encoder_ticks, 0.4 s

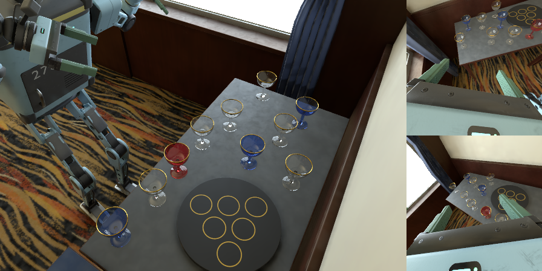R joints 101 34 -35 120 -104 83 34, 473 -78 544, 55 68 -49, 73 -67 -10, 110. L joints -14 40 98 135 -84 98 -30, 218 541 392, 78 0 -62, -27 -90 -33, 110. Torso joints 450. Base. Camera 1042 -414 920, -39 55 -74, 81 58 0
3195,2437,1645,3417,866,2994,2431,110,1884,2503,3162,3586,1088,3168,1708,110,450,0,0,2048

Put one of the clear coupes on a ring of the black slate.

3195,2436,1644,3414,866,2993,2429,110,1884,2505,3160,3585,1087,3167,1710,110,450,66,23,2057
